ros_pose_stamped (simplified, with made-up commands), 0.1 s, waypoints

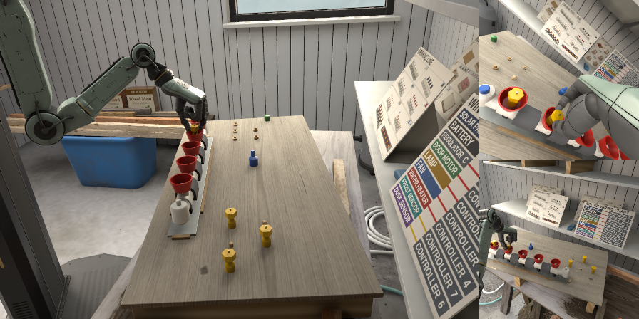R 497 23 849, 0 1 -100, 93 -36 0, 8, tips 14 36 148, 22 74 150, 8 53 82, -13 49 73. Base. Camera 395 -1098 1264, 19 88 -44, 97 -24 -7
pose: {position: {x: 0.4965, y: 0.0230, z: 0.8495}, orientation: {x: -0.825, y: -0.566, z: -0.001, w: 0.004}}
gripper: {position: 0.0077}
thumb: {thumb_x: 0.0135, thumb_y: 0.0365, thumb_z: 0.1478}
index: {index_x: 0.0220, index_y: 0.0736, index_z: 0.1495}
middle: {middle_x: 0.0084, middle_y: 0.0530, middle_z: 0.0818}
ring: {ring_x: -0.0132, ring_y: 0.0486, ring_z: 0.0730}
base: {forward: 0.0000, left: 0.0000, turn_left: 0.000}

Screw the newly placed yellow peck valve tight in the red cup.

pose: {position: {x: 0.4956, y: 0.0211, z: 0.8496}, orientation: {x: -0.883, y: -0.469, z: 0.003, w: 0.001}}
gripper: {position: 0.0000}
thumb: {thumb_x: 0.0259, thumb_y: 0.0625, thumb_z: 0.1398}
index: {index_x: 0.0250, index_y: 0.0520, index_z: 0.1411}
middle: {middle_x: 0.0084, middle_y: 0.0530, middle_z: 0.0776}
ring: {ring_x: -0.0132, ring_y: 0.0499, ring_z: 0.0689}
base: {forward: 0.0002, left: 0.0000, turn_left: 0.000}
